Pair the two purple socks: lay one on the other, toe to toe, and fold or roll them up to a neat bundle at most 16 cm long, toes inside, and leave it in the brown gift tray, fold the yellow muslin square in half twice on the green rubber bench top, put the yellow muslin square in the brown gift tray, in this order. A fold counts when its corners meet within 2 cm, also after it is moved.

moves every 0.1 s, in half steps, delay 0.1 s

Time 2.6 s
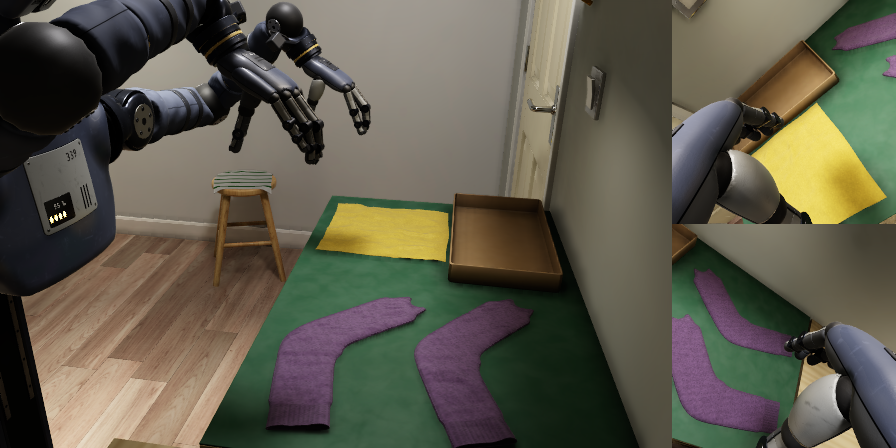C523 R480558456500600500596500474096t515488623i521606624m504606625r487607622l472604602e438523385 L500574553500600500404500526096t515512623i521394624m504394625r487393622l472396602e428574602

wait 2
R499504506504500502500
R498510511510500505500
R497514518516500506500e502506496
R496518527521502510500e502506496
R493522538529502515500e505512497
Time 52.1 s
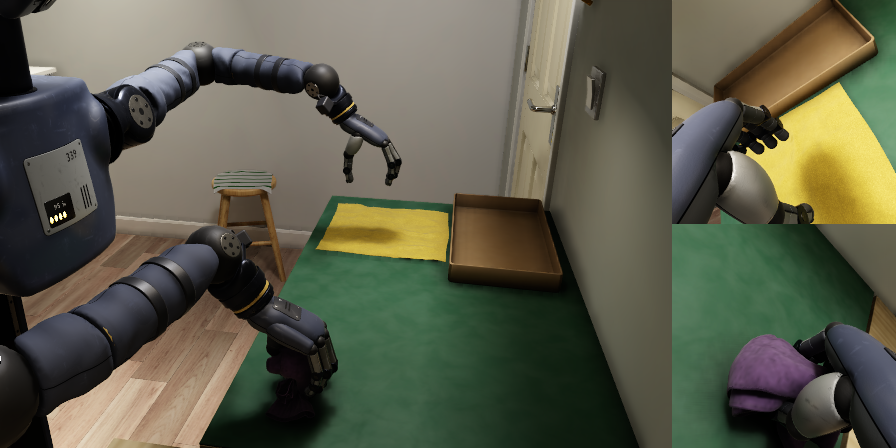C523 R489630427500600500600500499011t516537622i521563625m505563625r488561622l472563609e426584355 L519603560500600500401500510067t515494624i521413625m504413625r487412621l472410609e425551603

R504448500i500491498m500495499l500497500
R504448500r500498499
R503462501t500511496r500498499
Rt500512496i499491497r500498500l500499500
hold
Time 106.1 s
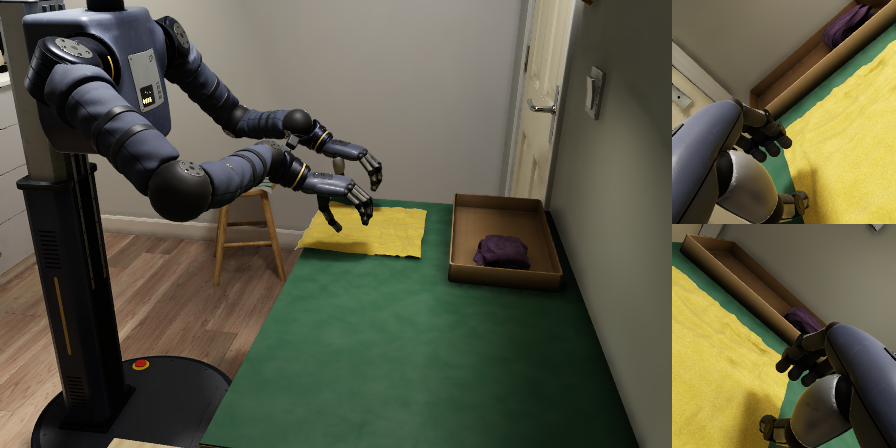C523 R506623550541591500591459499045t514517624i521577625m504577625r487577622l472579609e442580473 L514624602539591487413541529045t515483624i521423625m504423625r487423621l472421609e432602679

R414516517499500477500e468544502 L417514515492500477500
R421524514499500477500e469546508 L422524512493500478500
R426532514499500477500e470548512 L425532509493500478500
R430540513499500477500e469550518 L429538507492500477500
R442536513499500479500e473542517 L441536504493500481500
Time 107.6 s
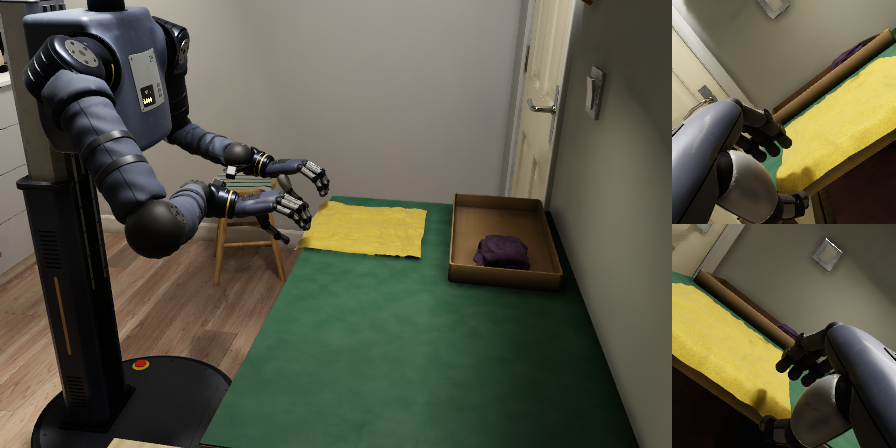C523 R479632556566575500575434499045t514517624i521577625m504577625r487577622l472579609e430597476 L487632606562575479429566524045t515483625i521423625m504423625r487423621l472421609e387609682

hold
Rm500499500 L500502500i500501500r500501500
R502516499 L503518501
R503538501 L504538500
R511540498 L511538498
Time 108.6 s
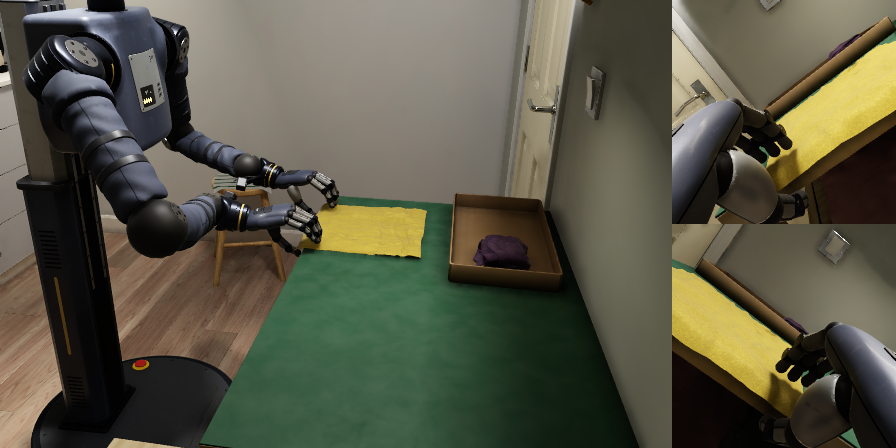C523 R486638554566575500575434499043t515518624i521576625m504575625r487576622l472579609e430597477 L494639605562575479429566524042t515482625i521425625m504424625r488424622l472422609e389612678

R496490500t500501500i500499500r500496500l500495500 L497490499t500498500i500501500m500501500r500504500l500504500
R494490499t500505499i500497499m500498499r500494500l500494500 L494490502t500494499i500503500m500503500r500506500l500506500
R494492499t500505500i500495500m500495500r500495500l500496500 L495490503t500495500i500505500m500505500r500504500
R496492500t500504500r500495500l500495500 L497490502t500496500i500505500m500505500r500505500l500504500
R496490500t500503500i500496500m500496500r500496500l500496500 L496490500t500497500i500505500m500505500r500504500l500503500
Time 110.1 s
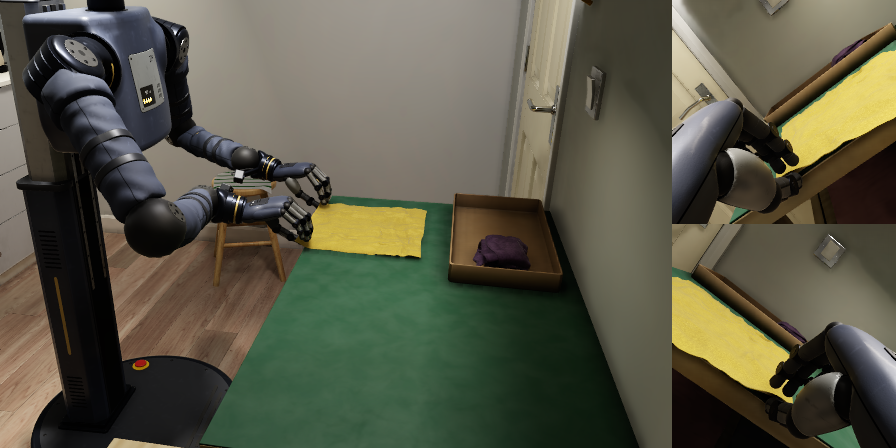C523 R483634554566575500575434499007t516535624i521557626m504556625r487555622l472557609e430596475 L492634606562575479429566524004t515464624i521445626m504445626r488445622l472443609e390610681

Rt499504500i500494500m500495500r500494500l500494500 Lt500495500i500506499m500506500r500505500l500505500e497500499
R500502500t500504500i500494499m500495500r500495500l500494500 Lt500495500i500506499m500506500r500505500l500505500
Rt500505500i500494498m500494500 Lt500493499r500505500l501504500
Rt500506500 Lt500495499i500504499
Rt500505499i499498499m500498499 Lt500490497i499506498m501504497
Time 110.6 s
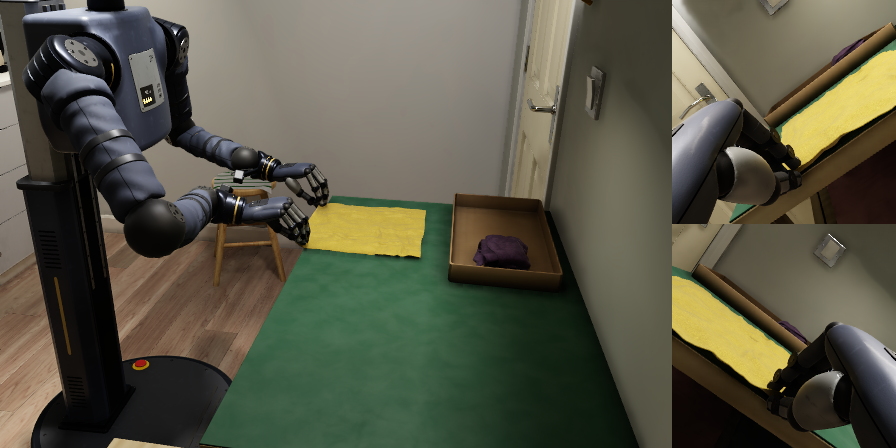C523 R483634554566575500575434499000t515537625i522551626m504550627r487547622l472549610e430597475 L492634606562575479429566524000t515463626i522449626m504451627r487452622l472450609e390610681

Rt501509497i499495499m501497498 Lt501486495i499509497m501505497
Rt501513495i499492497m501495497 Lt501484495i499510497
Rt502516495i499491497
hold
Lm500505497
hold
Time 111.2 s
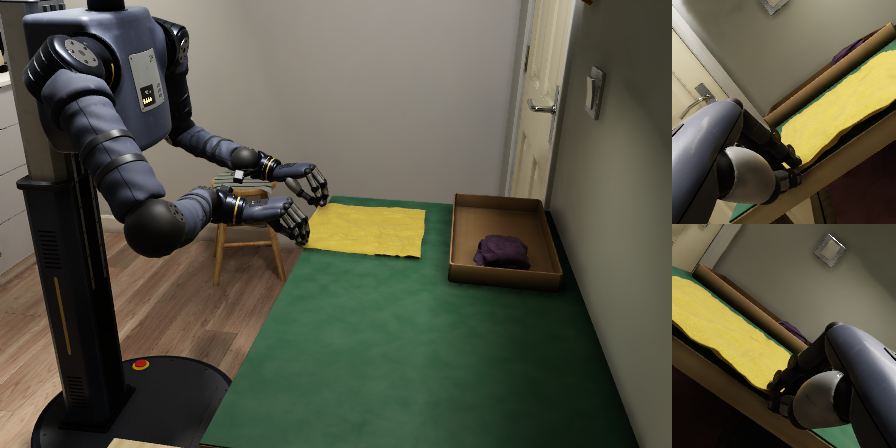C523 R483634554566575500575434499000t514538625i522550626m504549626r487547622l472548609e430597475 L492634606562575479429566524000t516461625i523449626m504451627r487453622l473451609e389610681

R498500501 L498500501t500486495
R494500516t502514495 L492500514t500487495
R487500532i499493497 L487500532i498509497
R485498540e513516535 L484500541t500488496
R484498541t501514496e514516536 L484500541
R484500541m500495498 L485500540
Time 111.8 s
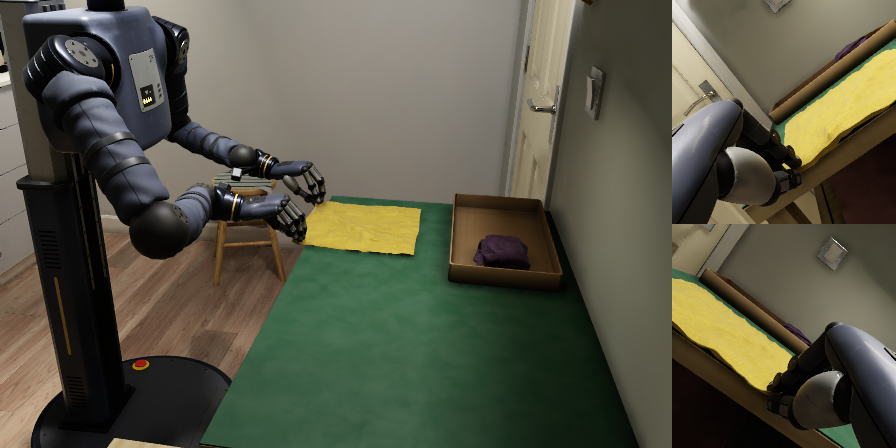C523 R481634560566575500575434499000t514537625i521548625m504549626r487547622l472548609e431599480 L489634611562575479429566524000t516462625i522449626m504451626r487453622l473451609e385607684

R483500540 L485500540
R484500538 L483500540e470474517
R485500540 L483500540
R484500541 L485500540
R483500540e504514540 L485500540
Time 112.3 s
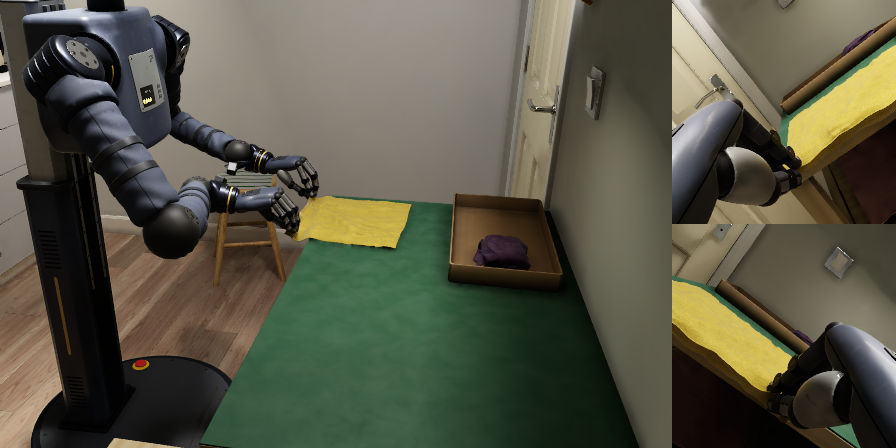C523 R477634571566575500575434499000t514537626i521548625m504549626r487547622l472548609e432605490 L485634622562575479429566524000t516462625i522449626m504451626r487453622l473451609e377600689

R484500538e506512539 L484500541
R484498538e503512538 L484502538
R490498525 L490502525
R496500509 L496500509
hold
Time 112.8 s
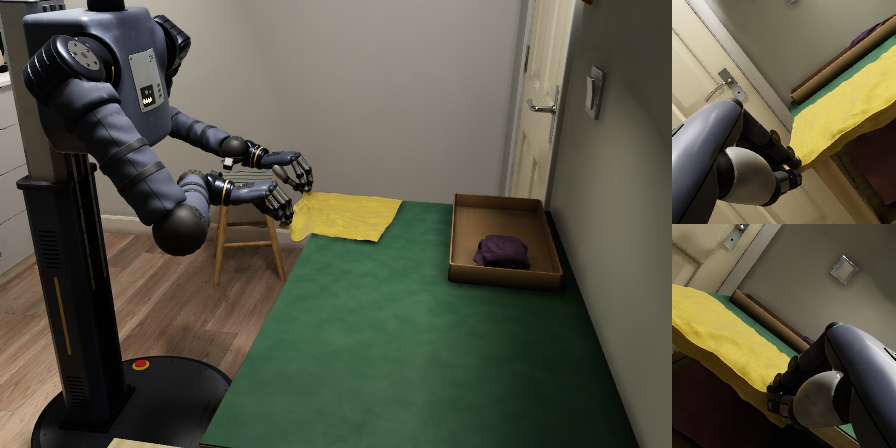C523 R473634580566575500575434499000t514537626i521548625m504549626r487547622l472548609e433608500 L481635632562575478429566524000t516462625i522449626m504451626r487453622l473451609e367596688

hold
L500500500
Lt500488496
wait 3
R496490500499500503500 L497490502501500502500
R491482501500500504500 L494480502502500503500
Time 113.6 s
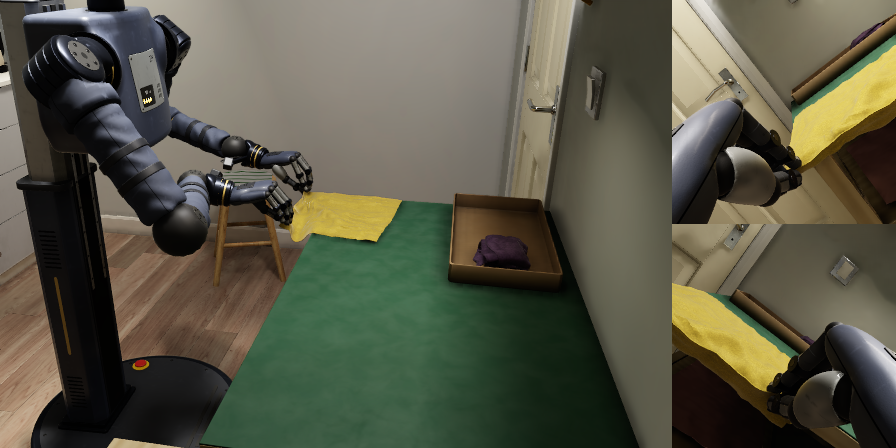C523 R473634580566575500575434499000t514537626i521548625m504549626r487547622l472548609e433608500 L481635632562575479429566524000t516462625i522450626m504452626r487453622l473451609e367596688

R492478503500500507500 L493476500503500505500
R494476502500500507500e493504497 L494478499503500508500
R497474499500498507500e489506498 L497476499503500508500
R499474498501500509500e492506498 L498474501503500508500
R500474500499500510500e499502503 L500472500504500510500
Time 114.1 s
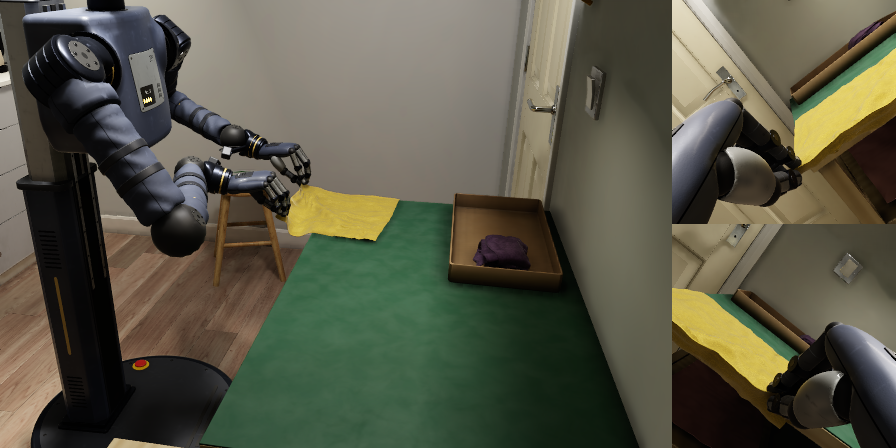C523 R471629581561579500579439500000t514537626i521548625m504549626r487547622l472548609e432609500 L480629632558579480425561525000t516462625i522450626m504452626r487453622l473451609e374586699

R500474500499500510500e503500505 L502472499505500511500
R502472499500500512500e496504505 L502472499505500511500
R502472499500500512500e487512509 L500472500503500512500
R500482500500500507500e488510508 L500482500
hold
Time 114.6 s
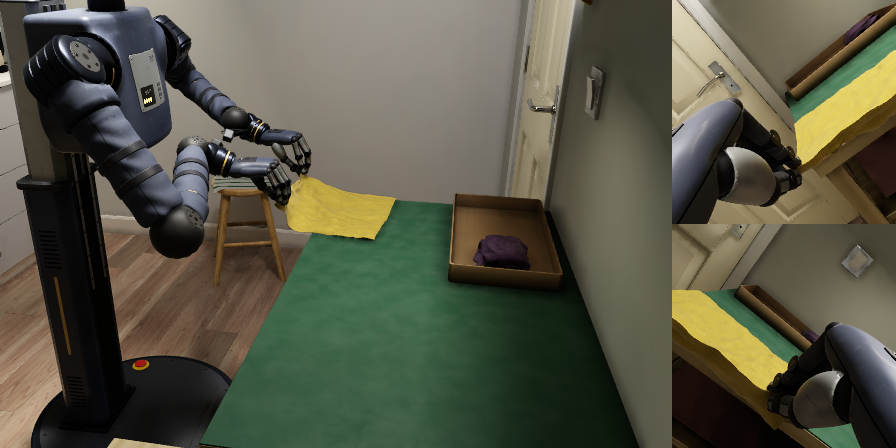C523 R471622581553585500585447499000t514537626i521548625m504549626r487547622l472548609e430610501 L479622632550585483419553527000t516462625i522449626m504452626r487453622l473451609e388572709

L500500500
R500500500
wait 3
R502500499
hold
hold
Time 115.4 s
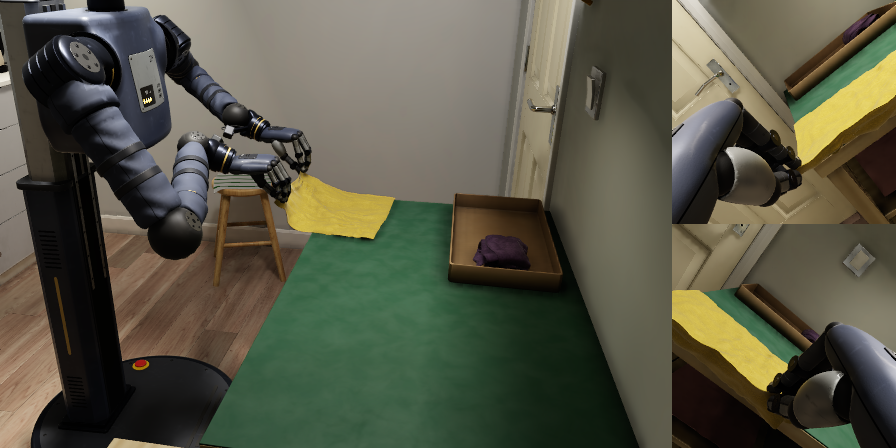C523 R471621581552586500586448500000t514537626i521548625m504549626r487547622l472548609e430611502 L479621632549585483419552527000t516462625i522450626m504452626r487453622l473451609e389571709

hold
R508492497501502513500 L516490492503500512500
R516484495503504527500 L533484489506500525500
R523482495503504531500 L541482490509498530500
R523484492504504528500 L540484491508498528500e560506493
